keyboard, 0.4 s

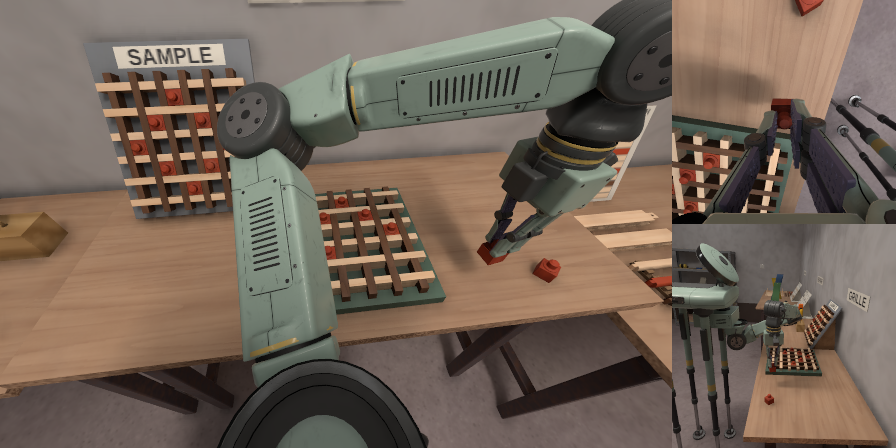R 254 299 249, 1 100 0, 29 0 -96, 14. Base. Head -7 47. Camera 415, 0 73 68, 100 0 0

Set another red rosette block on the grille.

> a112 r1 w27 e6 x7
